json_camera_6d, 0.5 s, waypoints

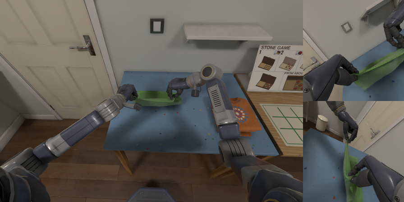R 110 -22 697, -11 60 79, -90 -40 18, 0, tips 8 37 125, 23 46 124, 9 53 128, -10 43 56, -22 42 51. L -90 -25 699, 22 24 95, -11 97 -22, 0, tips 13 -38 125, 25 -49 125, 4 -51 127, -10 -43 56, -22 -41 51. Base. Camera 1460, 0 -64 -77
{"right": {"position": [0.110, -0.022, 0.697], "rotation": [-0.432, 0.692, -0.578, -0.895, -0.405, 0.185], "gripper": 0.000, "thumb": [0.008, 0.037, 0.125], "index": [0.023, 0.046, 0.124], "middle": [0.009, 0.053, 0.128], "ring": [-0.010, 0.043, 0.056], "little": [-0.022, 0.042, 0.051]}, "left": {"position": [-0.090, -0.025, 0.699], "rotation": [0.970, 0.054, -0.237, -0.108, 0.969, -0.224], "gripper": 0.000, "thumb": [0.013, -0.038, 0.125], "index": [0.025, -0.049, 0.125], "middle": [0.004, -0.051, 0.127], "ring": [-0.010, -0.043, 0.056], "little": [-0.022, -0.041, 0.051]}, "base": [0.000, 0.000, 0.000]}

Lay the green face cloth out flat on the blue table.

{"right": {"position": [0.109, 0.085, 0.697], "rotation": [-0.340, 0.722, -0.603, -0.939, -0.291, 0.181], "gripper": 0.000, "thumb": [0.017, 0.059, 0.118], "index": [0.020, 0.039, 0.121], "middle": [0.005, 0.039, 0.121], "ring": [-0.010, 0.043, 0.056], "little": [-0.022, 0.042, 0.051]}, "left": {"position": [-0.093, 0.081, 0.699], "rotation": [0.978, 0.071, -0.197, -0.100, 0.985, -0.139], "gripper": 0.000, "thumb": [0.017, -0.060, 0.117], "index": [0.021, -0.040, 0.122], "middle": [0.005, -0.041, 0.121], "ring": [-0.010, -0.042, 0.056], "little": [-0.021, -0.041, 0.051]}, "base": [0.000, 0.000, 0.000]}
